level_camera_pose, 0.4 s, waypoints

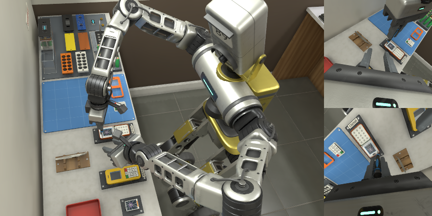R -114 898 606, 1 100 0, -8 0 -100, 16. L -65 868 500, -58 64 50, 66 0 76, 34. Base. Camera 1006, 10 78 61, 99 -12 0
R472724402501600500492500400016 L484717375442564550566500576034 B500500500

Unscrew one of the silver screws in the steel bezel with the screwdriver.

R472725401500600500576500435000 L484717375442564551566500576034
